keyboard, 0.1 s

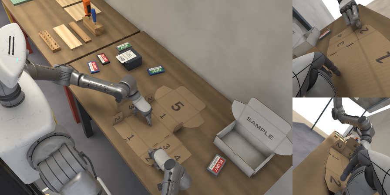R 63 1161 559, -21 91 35, -47 -41 78, 14, tips 16 28 123, 18 70 124, 7 47 80, -11 43 72. L 11 1160 797, 2 100 -1, -81 2 59, 64, tips 9 6 134, 16 -102 136, 7 -48 74, -11 -44 66. Base. Camera 1176, 2 77 64, 100 -3 0

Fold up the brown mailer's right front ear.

R> a1 r8 w1 j1 x14 thumb 0 2 0 L> x3 thumb 0 1 0 ring 0 1 2
